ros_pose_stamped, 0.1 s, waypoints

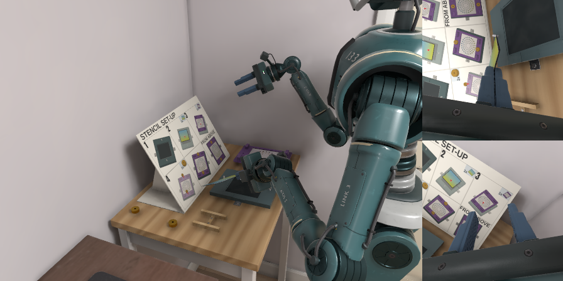R 503 -248 321, 87 27 -41, 47 -71 52, 46. L 398 44 125, 67 -50 -55, -45 33 -83, 0. Base. Camera 115 861 674, 38 -81 -44, -91 -40 -4
right_pose: {position: {x: 0.5030, y: -0.2484, z: 0.3211}, orientation: {x: 0.753, y: 0.372, z: 0.536, w: 0.083}}
right_gripper: {position: 0.0456}
left_pose: {position: {x: 0.3981, y: 0.0436, z: 0.1252}, orientation: {x: -0.396, y: 0.788, z: -0.422, w: 0.211}}
left_gripper: {position: 0.0001}
base: {forward: 0.0000, left: 0.0000, turn_left: 0.000}

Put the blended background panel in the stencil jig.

right_pose: {position: {x: 0.5033, y: -0.2489, z: 0.3213}, orientation: {x: 0.751, y: 0.375, z: 0.536, w: 0.087}}
left_pose: {position: {x: 0.3913, y: 0.0117, z: 0.1272}, orientation: {x: -0.242, y: 0.849, z: -0.451, w: 0.128}}
left_gripper: {position: 0.0003}
base: {forward: 0.0003, left: -0.0001, turn_left: 0.001}
